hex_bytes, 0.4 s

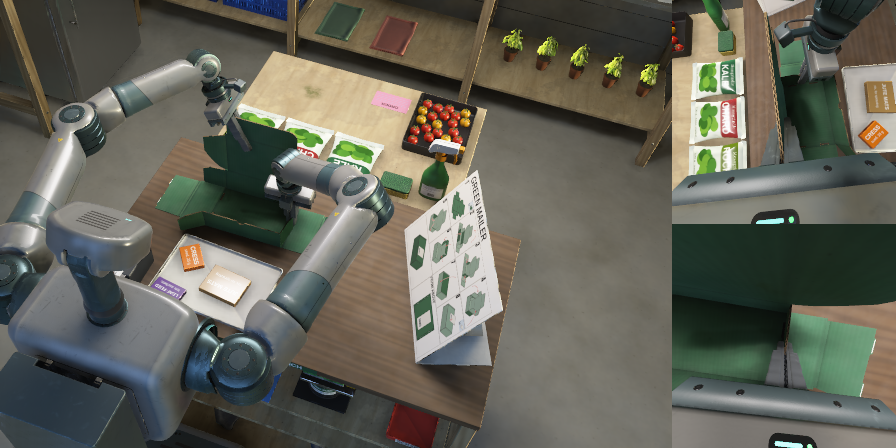R -22 1497 1207, 4 99 14, 96 0 -28, 2. L -150 1330 1324, 40 90 -14, -29 -2 -96, 2. Base. Camera 1529, 5 78 62, 100 -7 0

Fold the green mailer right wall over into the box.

7D98088C4800800800FFF8028097FB800800800FFC800800800
